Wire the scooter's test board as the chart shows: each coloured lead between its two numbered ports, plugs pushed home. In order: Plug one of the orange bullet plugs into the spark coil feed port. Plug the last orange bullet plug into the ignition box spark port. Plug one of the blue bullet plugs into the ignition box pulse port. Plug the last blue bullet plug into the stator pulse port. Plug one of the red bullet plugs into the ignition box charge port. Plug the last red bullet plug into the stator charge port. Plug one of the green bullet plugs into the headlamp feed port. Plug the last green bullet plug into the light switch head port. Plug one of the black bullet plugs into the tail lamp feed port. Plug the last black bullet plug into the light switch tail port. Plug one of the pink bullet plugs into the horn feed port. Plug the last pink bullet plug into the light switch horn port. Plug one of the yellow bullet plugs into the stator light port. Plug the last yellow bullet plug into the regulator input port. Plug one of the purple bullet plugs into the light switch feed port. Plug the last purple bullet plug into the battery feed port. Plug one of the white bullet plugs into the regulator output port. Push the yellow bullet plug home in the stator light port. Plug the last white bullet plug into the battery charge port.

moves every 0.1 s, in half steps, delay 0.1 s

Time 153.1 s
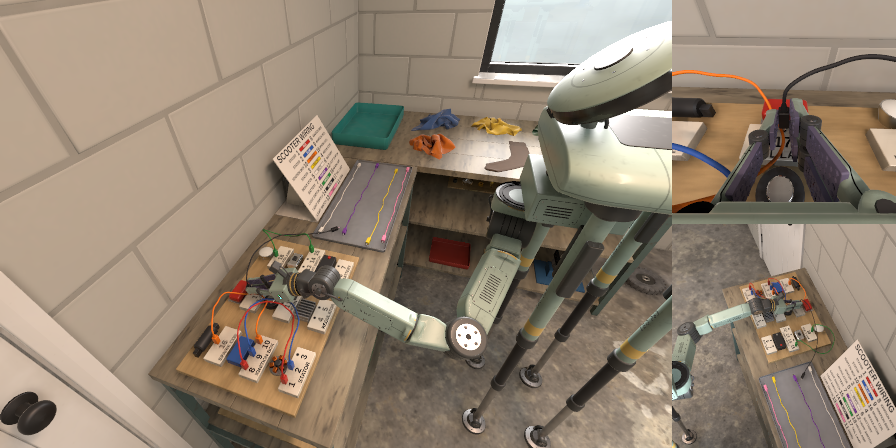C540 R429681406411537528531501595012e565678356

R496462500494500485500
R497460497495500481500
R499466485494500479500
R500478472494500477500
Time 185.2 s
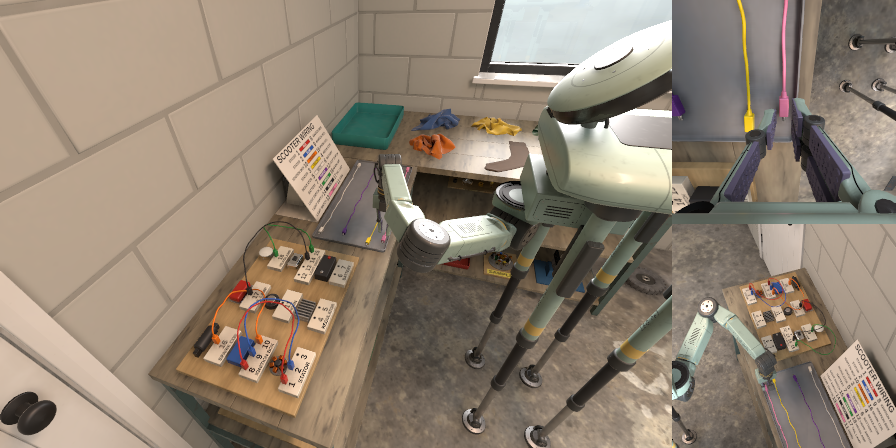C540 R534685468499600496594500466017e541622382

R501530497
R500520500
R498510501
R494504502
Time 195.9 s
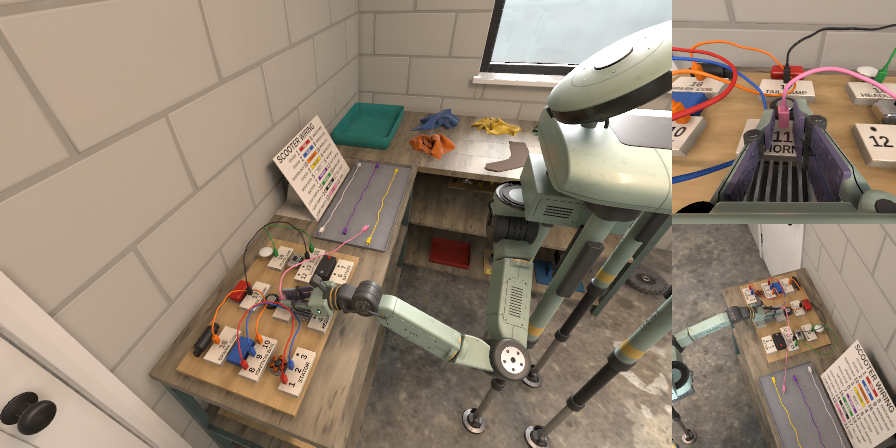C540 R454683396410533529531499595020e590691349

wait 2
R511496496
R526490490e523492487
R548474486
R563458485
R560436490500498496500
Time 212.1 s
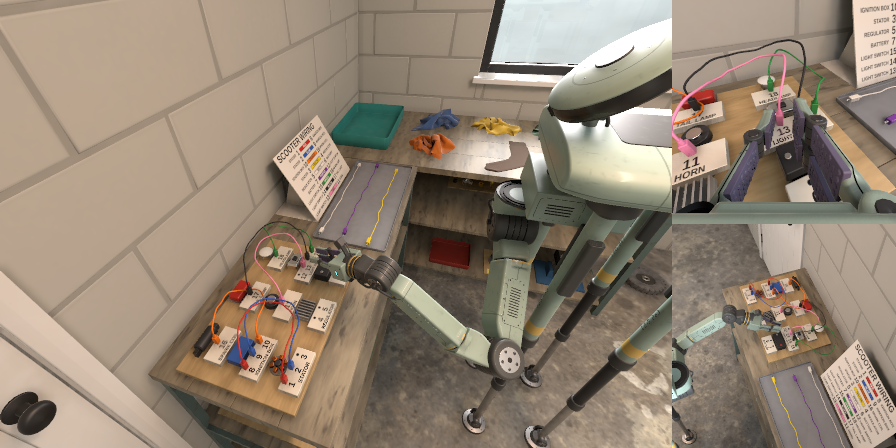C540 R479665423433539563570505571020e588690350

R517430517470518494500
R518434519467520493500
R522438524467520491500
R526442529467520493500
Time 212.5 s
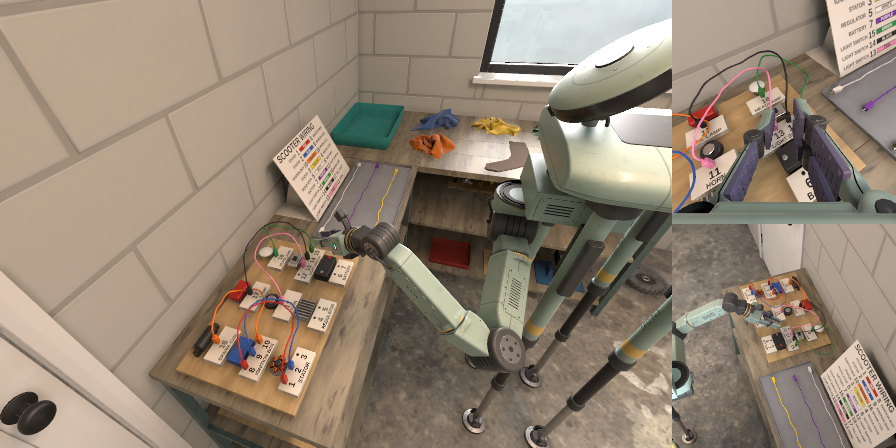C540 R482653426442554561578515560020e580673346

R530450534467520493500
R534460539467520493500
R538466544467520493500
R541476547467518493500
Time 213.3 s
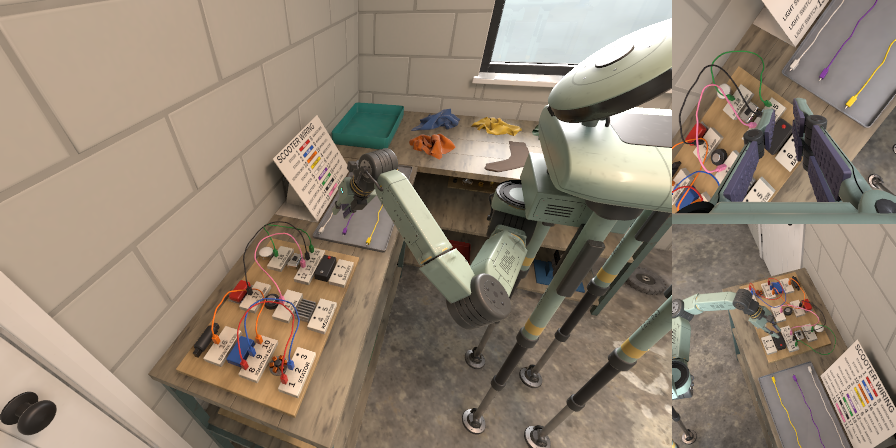C540 R498640445466586539594526523020e562632354

R544512550467520493500
R544520550467520493500
R541528547467518493500
R539534543467520491500
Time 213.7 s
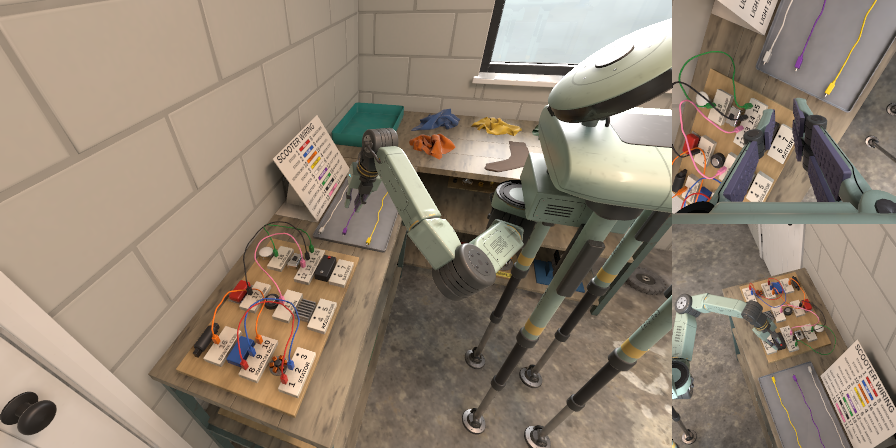C540 R507644455475594521597525504020e555620364

R535542538467520491500
R532548535467520491500
R528554530467520493500
R524558525467520493500
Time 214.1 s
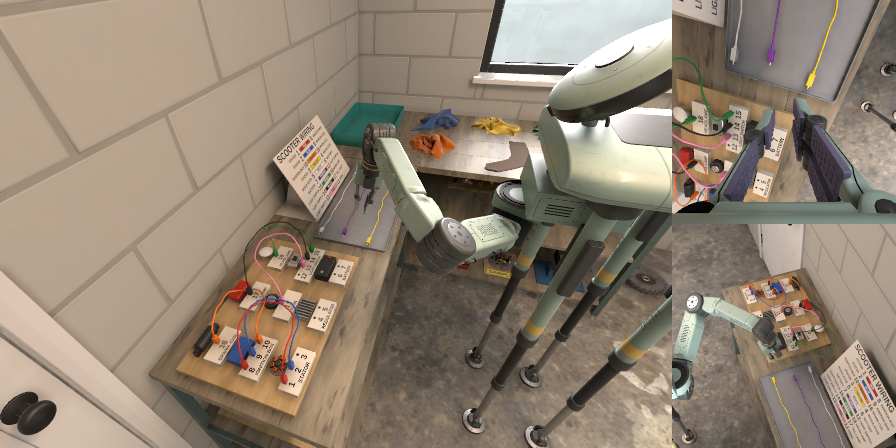C540 R514653462482598501597518485020e548614376

R521562522467520493500
R518564519467518493500
R517564517467518493500
R514562516470518494500
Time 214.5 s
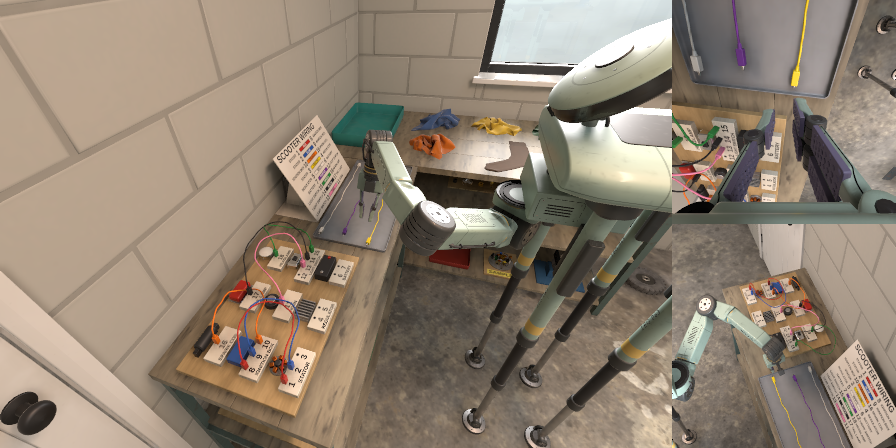C540 R518665466486597483595509471020e542613386

R514560514476514494500
R513554512483510495500
R508540510491506499500
R505524507
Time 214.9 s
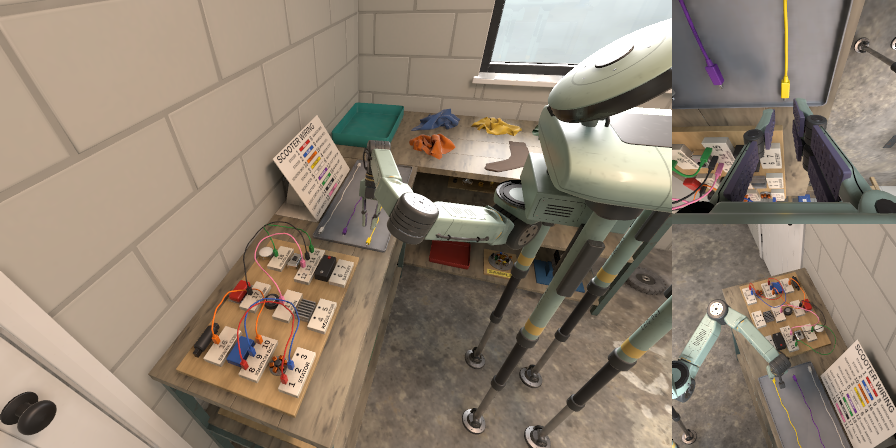C540 R520678469487594468592500461020e536615398

R503510503500500500500
hold
R500500500
hold
R500502500
R500512500
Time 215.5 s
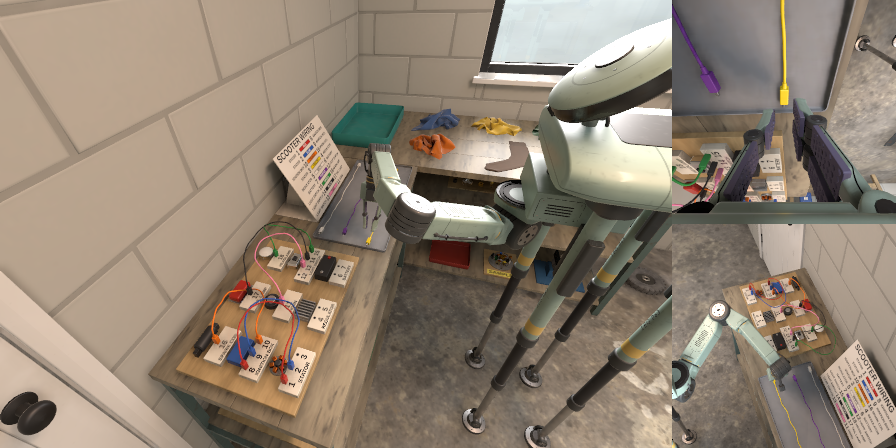C540 R521679469487594468592500461020e536615398

R499526498
R501540497500502500500e492526495
R501548497502502499500
R500542500
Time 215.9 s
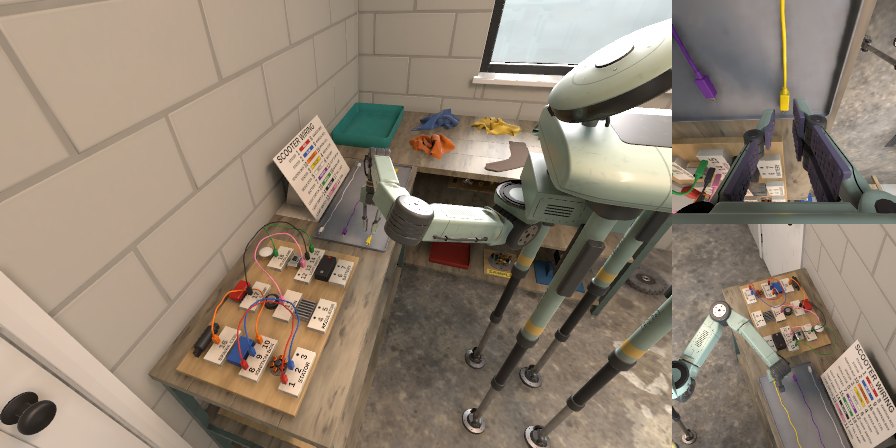C540 R521685469487594469592500460020e534620398

R500532500
R500520500
R500512500
hold
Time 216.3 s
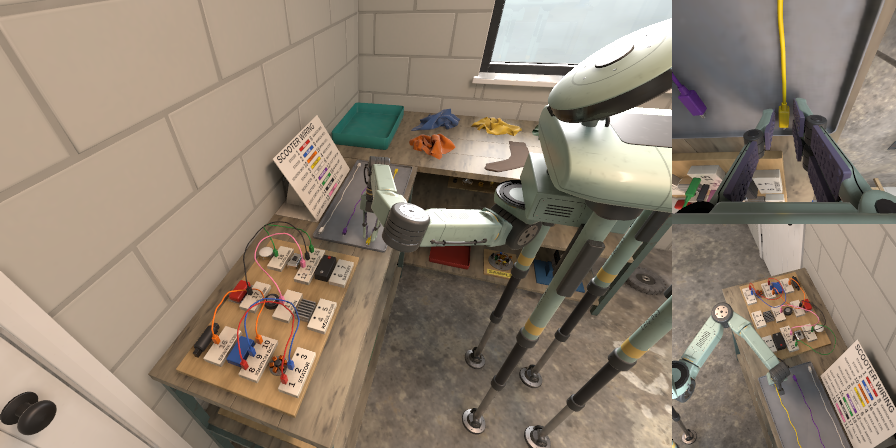C540 R521691469487594469592500460020e534622398

hold
R500500500500500500487
hold
hold
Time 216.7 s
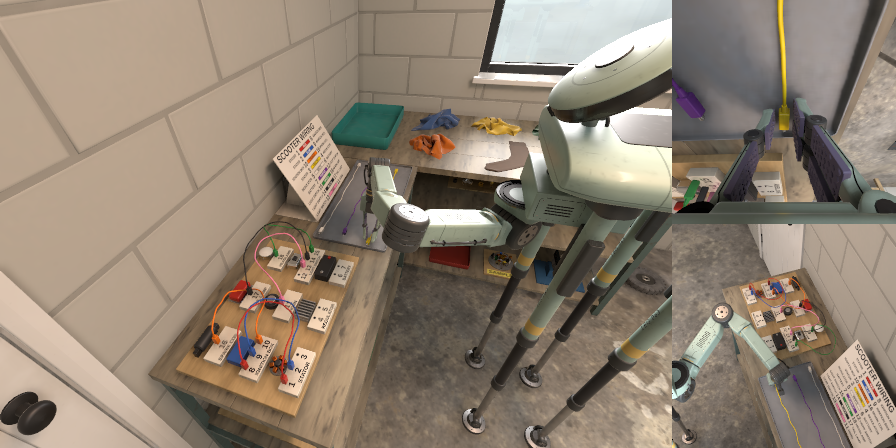C540 R521691469487594469592500460016e534622398

hold
hold
hold
hold
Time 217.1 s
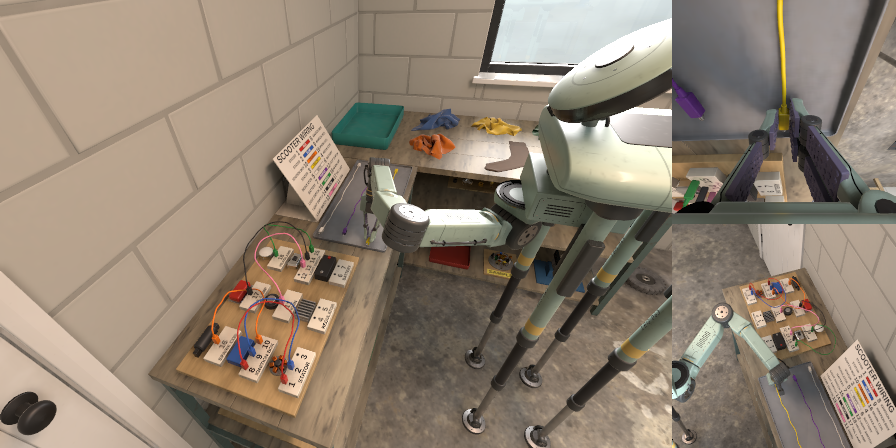C540 R521691469487594469592500460012e534622398

hold
R500486500501500502500
R499468498503498503500
R499438492510492503500
R497416486517488505500
R493400481522484509500
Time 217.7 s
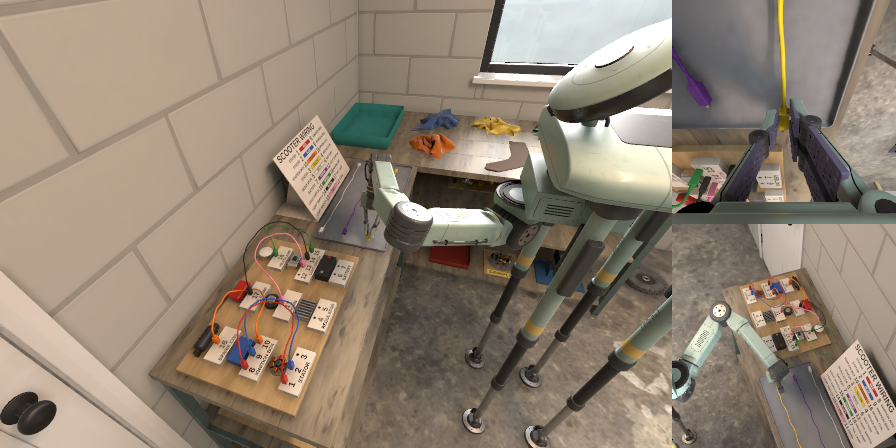C540 R521682468486595473593503463012e537617393

R492392478525480510500
R491390471528476511500
R489392466529476510500
R486398456529478510500
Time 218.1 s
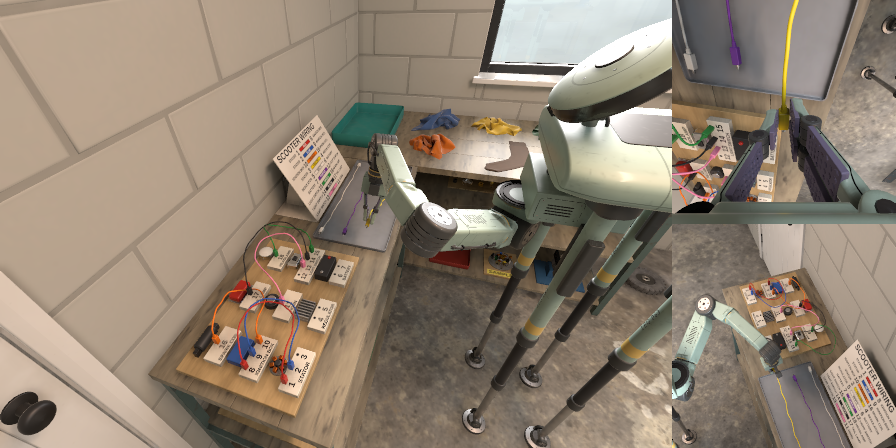C540 R519663464482597487596515476012e544612383

R481402449529478510500
R476414436529478510500
R471430423529478510500e553530425
R468450409528478511500e556546422
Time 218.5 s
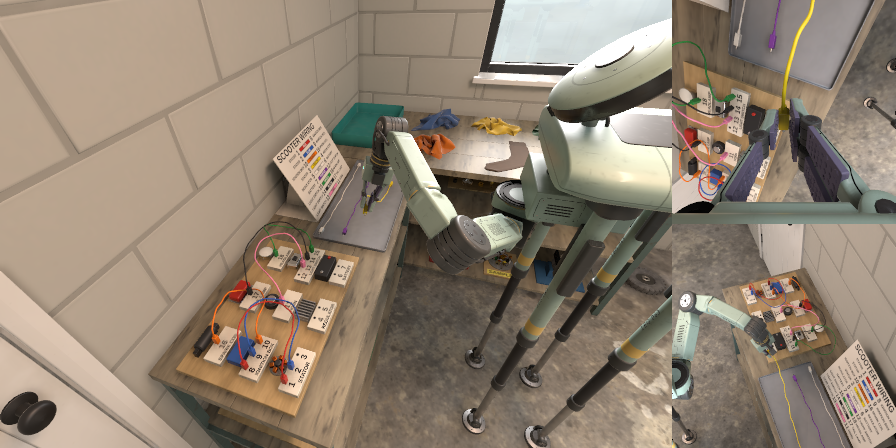C540 R515641451474596507596526499012e559614364

R466466402528478511500
R464480396528478511500
R463488394528478511500
R463496394528478511500
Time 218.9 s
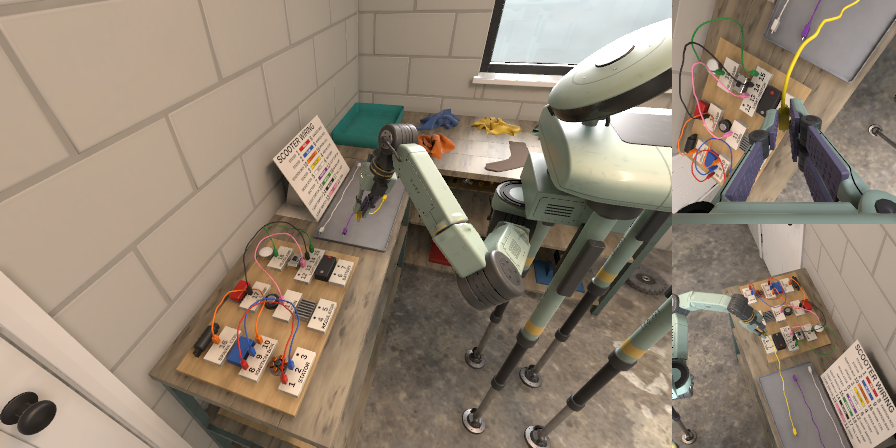C540 R509635433465592519593532517012e568623352

R461500391530476512500
R462502392530478512500
R461502389530478512500
R462502391528476511500
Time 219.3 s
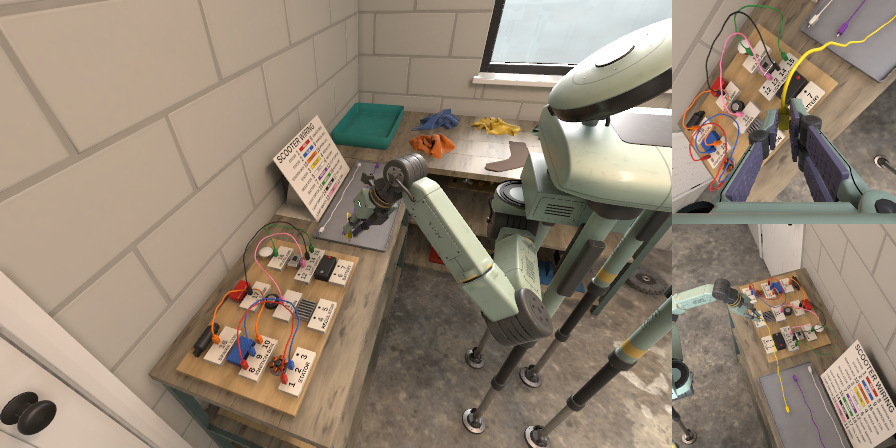C540 R502634411454583532586533538012e581638342

R464502392528476511500
R464502392528476513500
R462502392530478512500
R461504395529478510500
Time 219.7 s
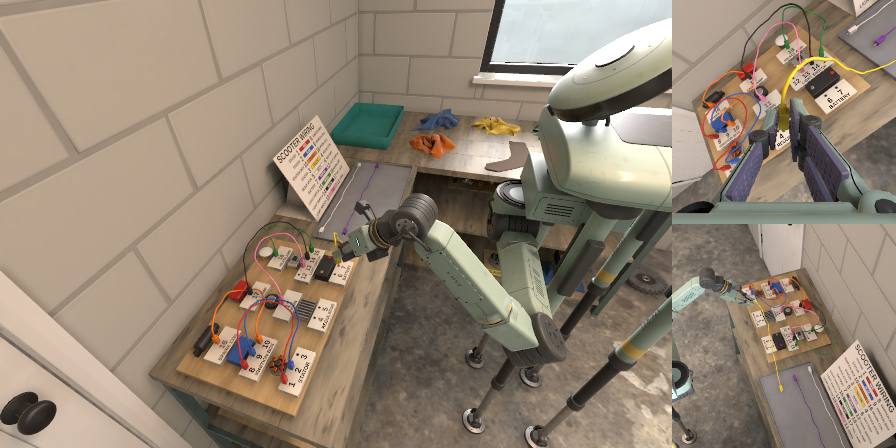C540 R493635386440570540574529560012e592655338

R462512397528478511500
R463530407528476513500
R466552419530476512500
R471576440530476512500
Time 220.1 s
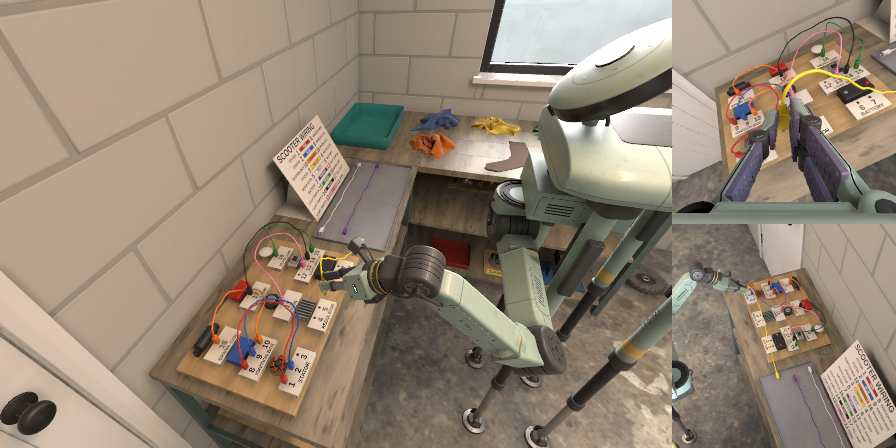C540 R485639366429555543562520576012e596668339

R474594452530476512500
R477602466528478511500
R476606470525480510500
R469598480520484508500
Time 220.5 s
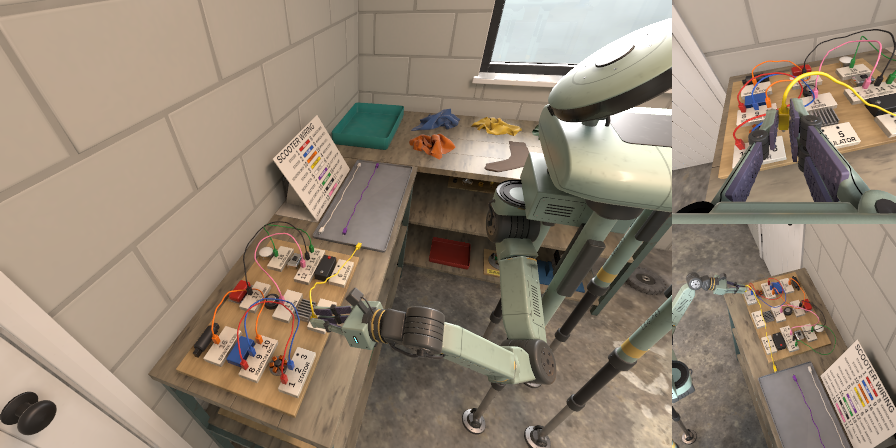C540 R480658356418540541548507588012e602690346

R461588487515488505500
R455568500508492504500
R455544506503496501500
R465524509
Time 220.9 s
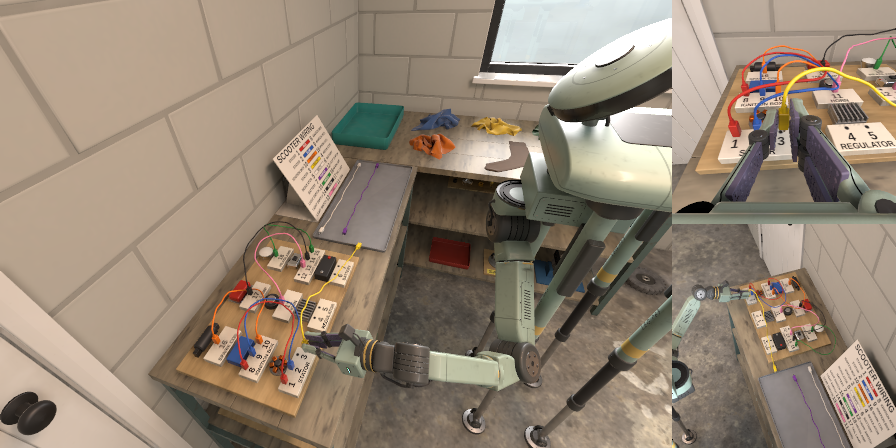C540 R473673354414533539541501591012e601699352

R476512509
hold
R496498501
R500498500
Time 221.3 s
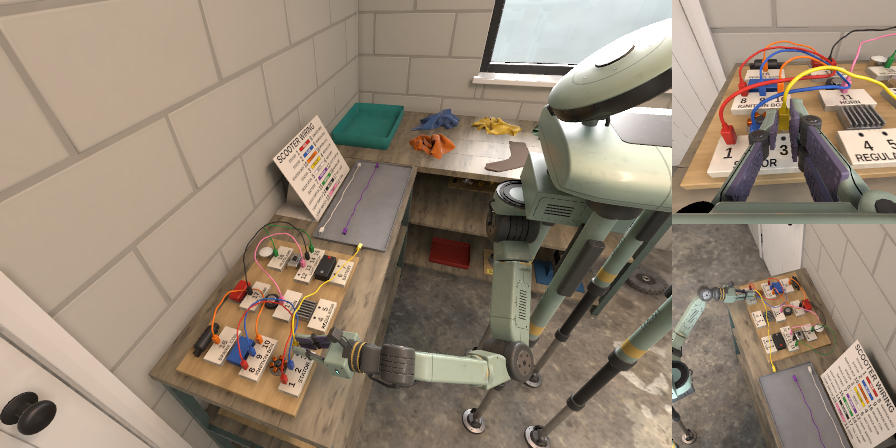C540 R468677355414534538541500591012e597699353

hold
hold
hold
hold
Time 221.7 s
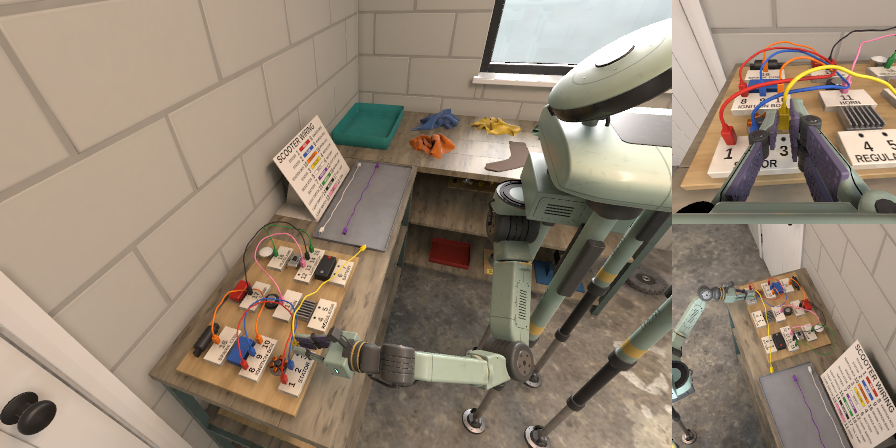C540 R468677355414534538541501591012e597699353

hold
R502508499
R501518497503500501500
R501522497
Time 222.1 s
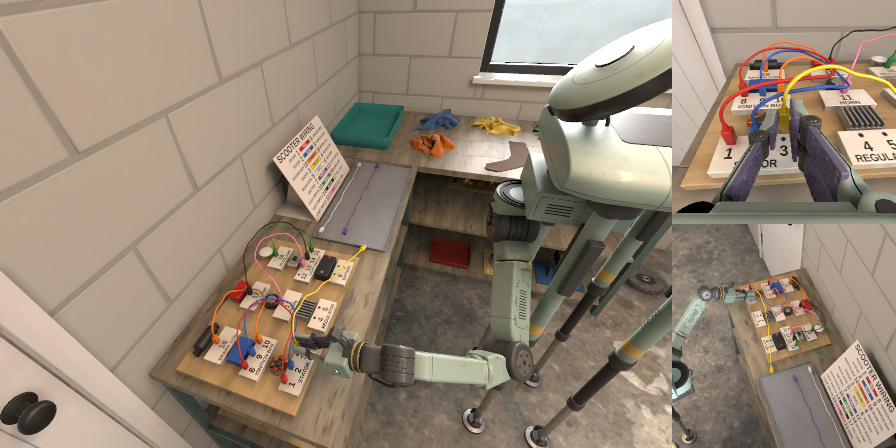C540 R468677355414534538541500591012e598699353

R502522499
R502524499
R500524500
R498526501
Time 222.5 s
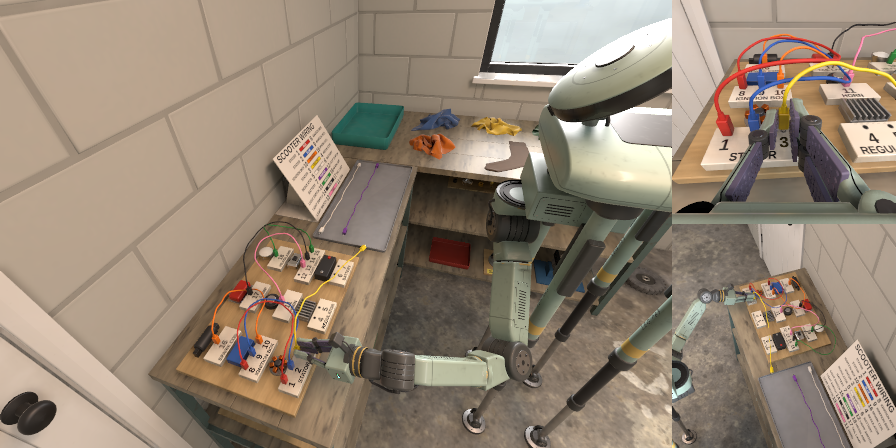C540 R468681355414532539541500591012e599702355

R498530501
R498528501
R496524501
R496510501
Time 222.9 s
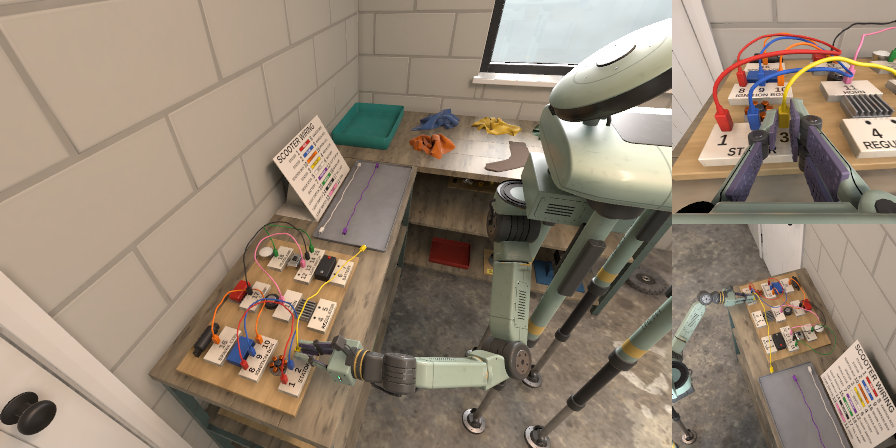C540 R469683355413530538540500591013e599704356

R496500501
R496496501
hold
hold
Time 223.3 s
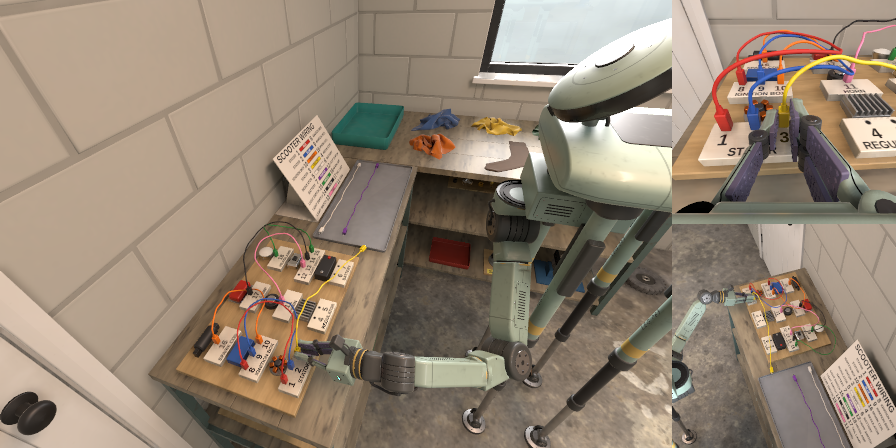C540 R468683355414533539541500591012e599702355

hold
hold
R498500501
R500502500
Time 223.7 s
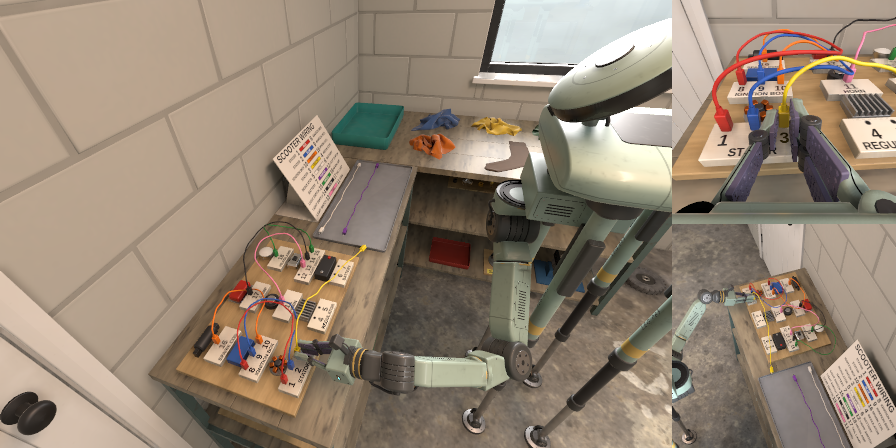C540 R468683355414533539541500591012e599702355

R500504500
R500504500500500500510
R500504500500500500508
hold
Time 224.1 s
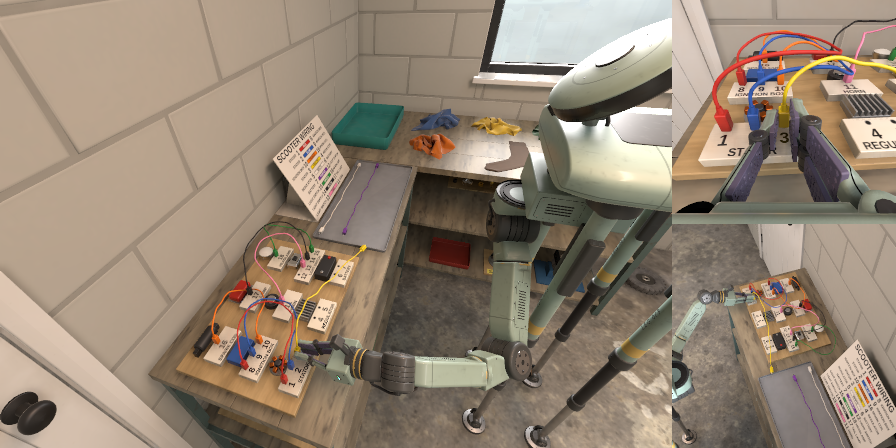C540 R468683355414533539541500591014e599703356

R500502500
hold
R500500500
R498498501
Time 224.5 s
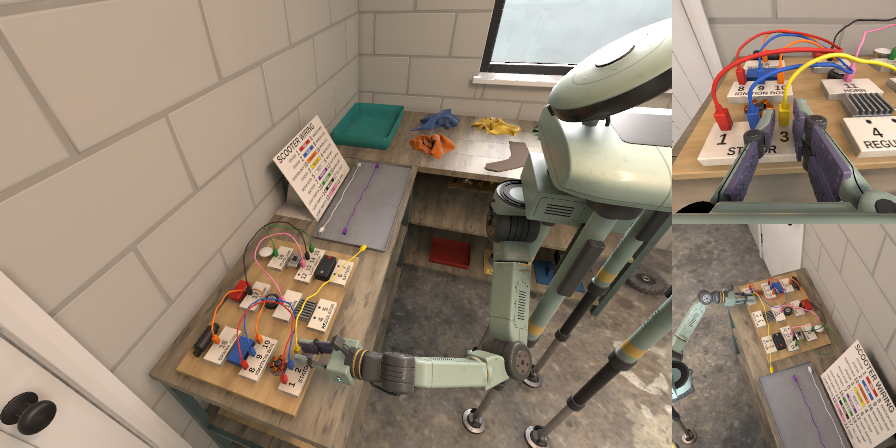C540 R468684355414532539541500591020e599703356

R494492502
R491486503
hold
R496496501
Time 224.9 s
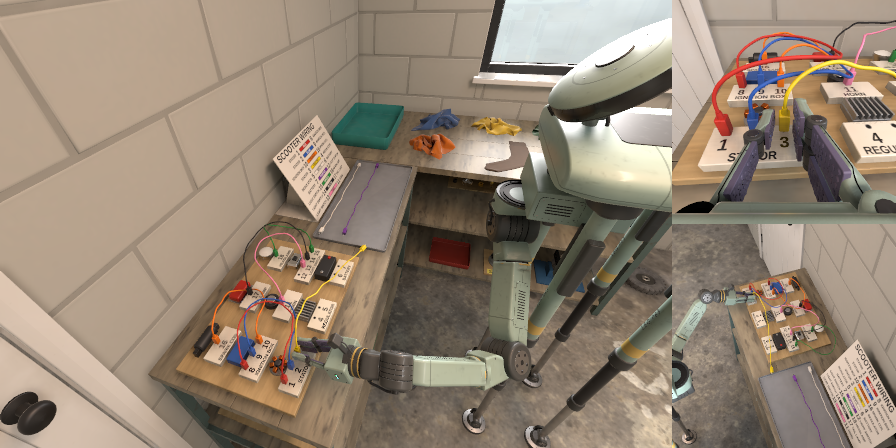C540 R467682356414532539541500591020e598702355

hold
R500498500500500500487
hold
hold
hold
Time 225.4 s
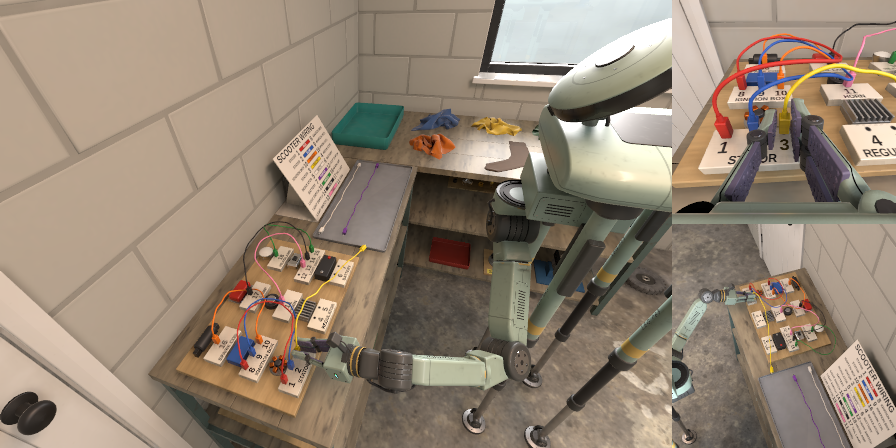C540 R467681355414533539541500591013e598702355

hold
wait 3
R500508500499500498500
R500516500499500496500
R498522501498500494500
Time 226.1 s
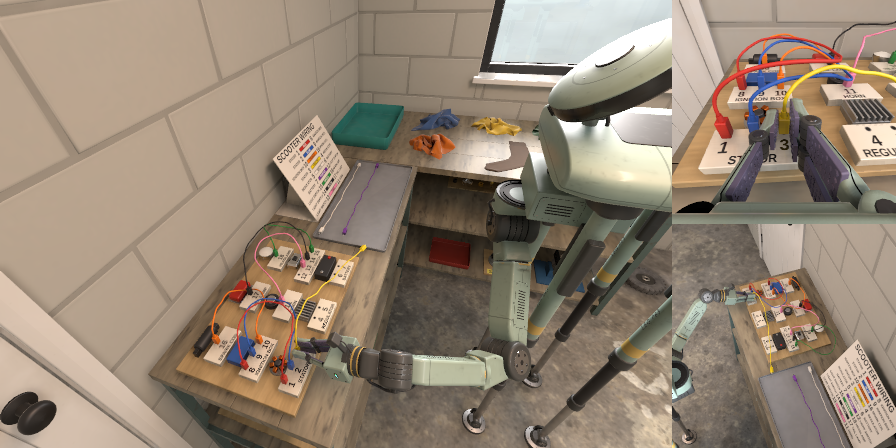C540 R467681356414532538541500591012e598702355

R498528501499500492500
R498528501
hold
R496512501497500493500
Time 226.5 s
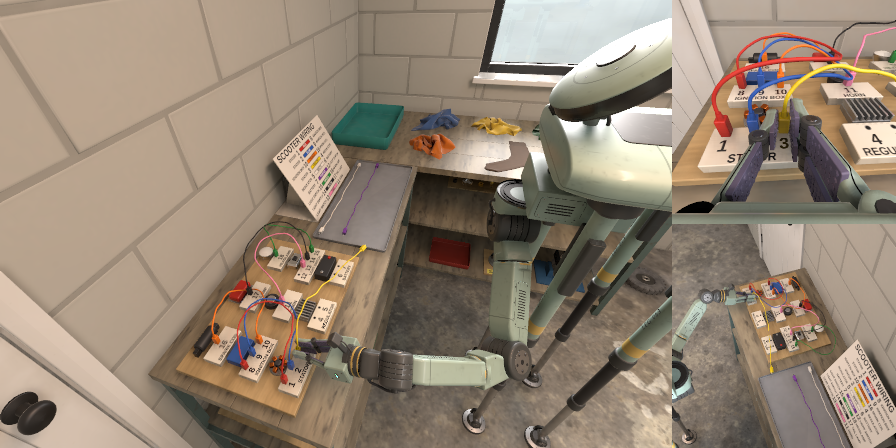C540 R467682355414533538540500591012e598702355

R498498501
R498496501
hold
hold
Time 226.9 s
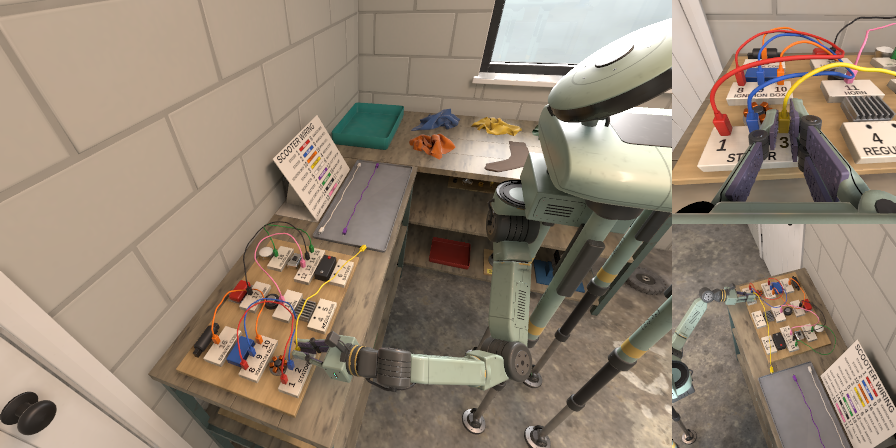C540 R467682356415536538541499591012e597700354

hold
R500496500
R500494500
hold
hold
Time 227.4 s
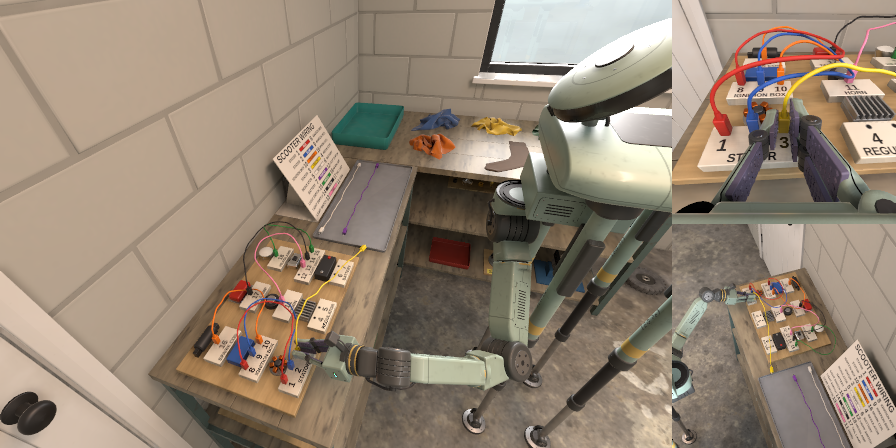C540 R467682356415537538541499591012e597700353

R500496500501500502510
R500498500501500502508
hold
R500506500
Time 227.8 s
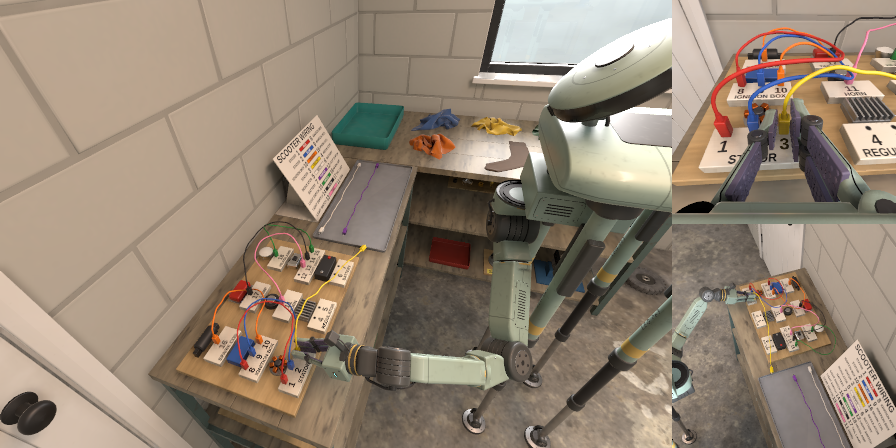C540 R467681356415537538541499591016e597699353

hold
hold
hold
hold
hold
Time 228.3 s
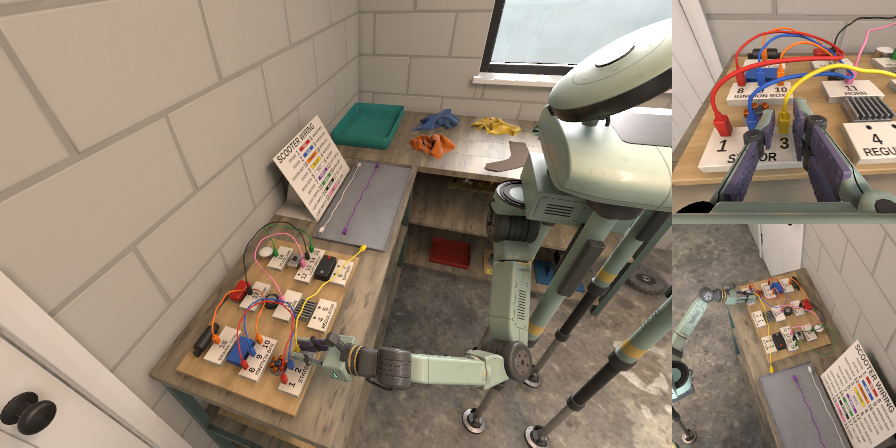C540 R467682356415536538541499591020e597700354

hold
R500504500
hold
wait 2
R513494495
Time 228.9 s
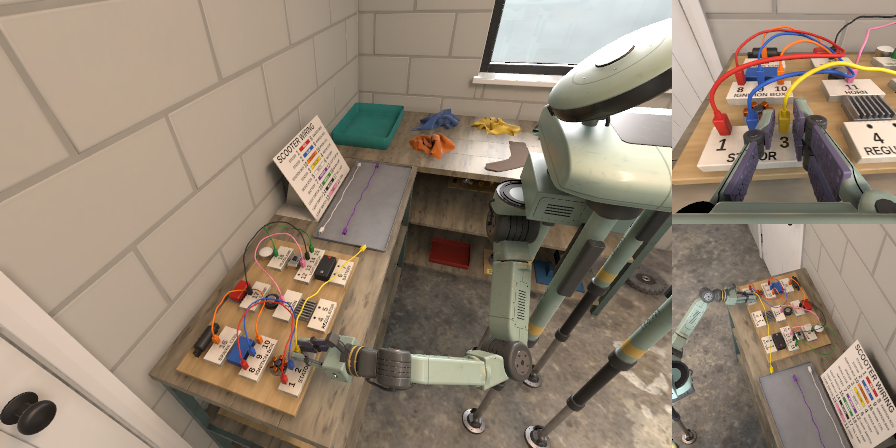C540 R467683356415536538541499591020e597700354

R528486490
R547470483
R559454480
R556432485501498497500
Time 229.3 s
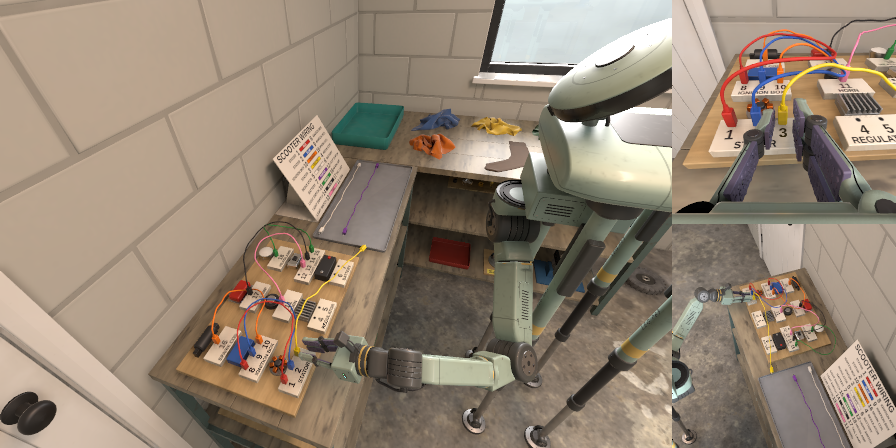C540 R474679353415536538540499592020e601700353

R544416499504494492500
R528404513505488483500
R515404524506484476500
R512404538509478473500
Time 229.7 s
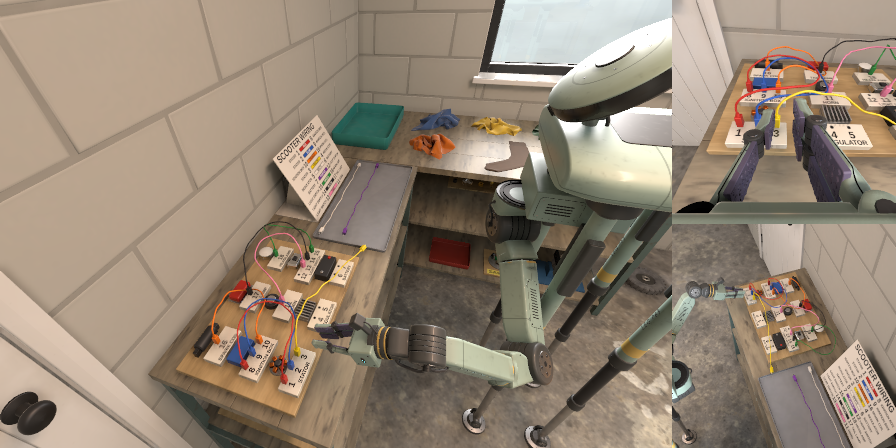C540 R482661353416542533534494594020e605693347

R514414548510476471500
R518428560510476471500
R520440571510476469500
R523458585510476469500
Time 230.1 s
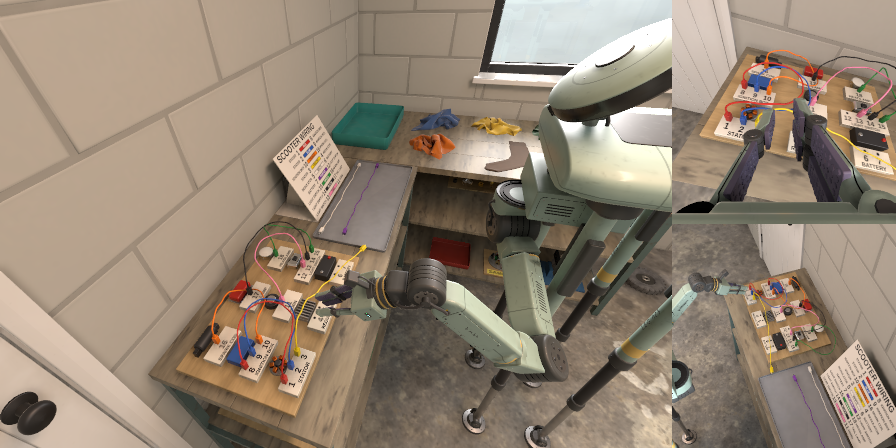C540 R486643366422559522513481597020e599667338

R525474591509476471500
R527488595509476471500
R527494597510476471500
R528498598512476468500
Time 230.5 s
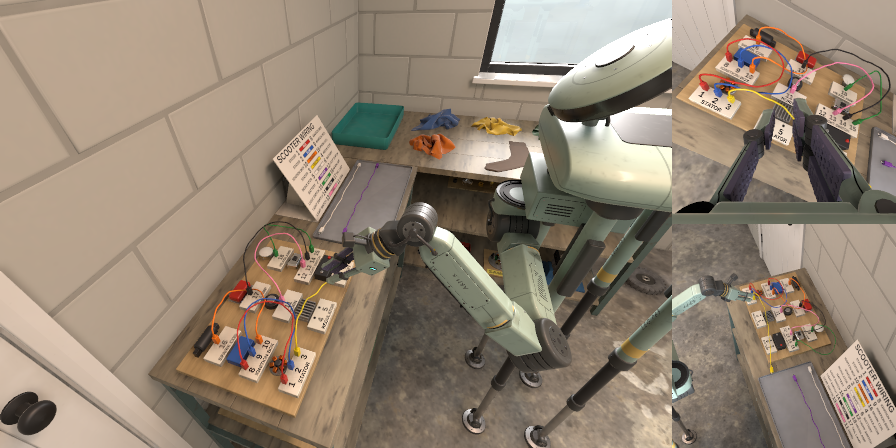C540 R491639386433573513491474596020e591651338

R527500597510476469500
R528502598510476469500
R529502600510476469500e442418534
R528502598510476471500e452414537
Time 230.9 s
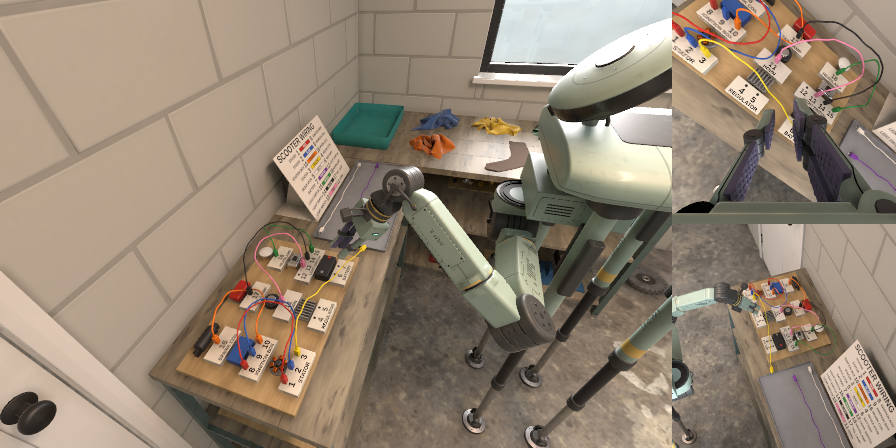C540 R497640406449586508469472591020e579635343

R530500598510476471500e450420544
R531504600510476469500e440436552
R529508600510476469500e435452556
R527518595510476471500
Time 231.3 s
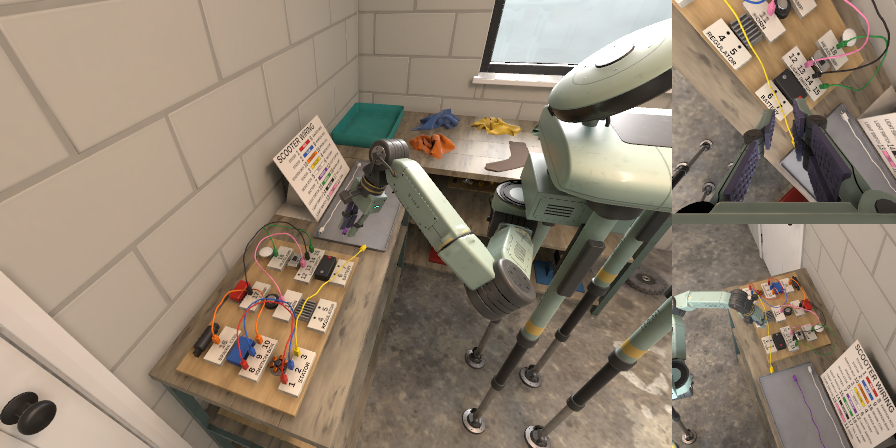C540 R503641426467594507448476582020e567621353

R527528590510476471500
R524546583510476471500
R521560573510476471500
R518576560510476471500
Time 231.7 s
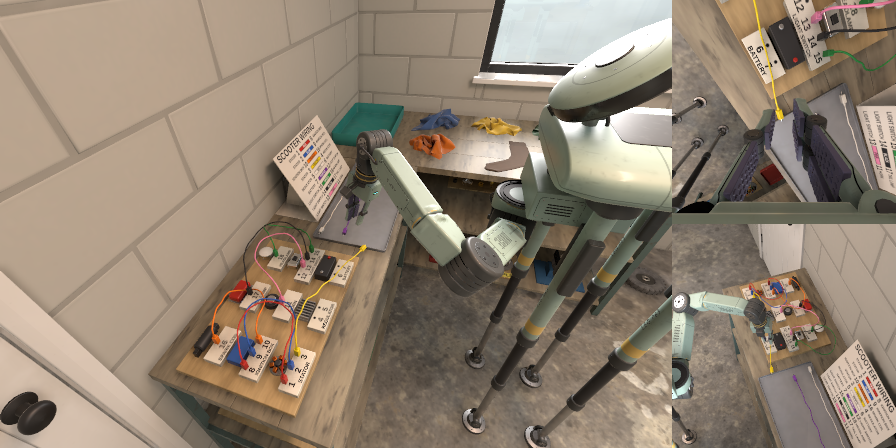C540 R508649444486599509430484570020e557619363

R515586546510476469500
R513592534510476471500
R507588525510478475500e478558504
R507580519508484480500
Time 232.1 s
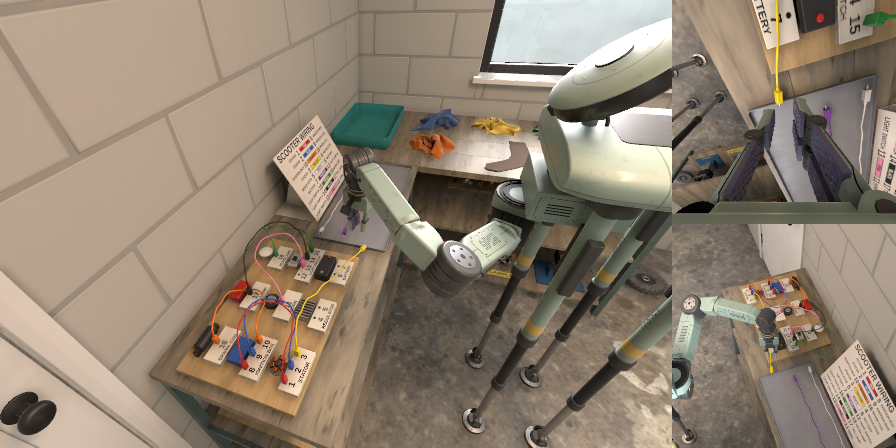C540 R510668452504599515417495556020e550628366

R505566513506490487500
R503544507502494493500
R501528504
R499512503500500500500
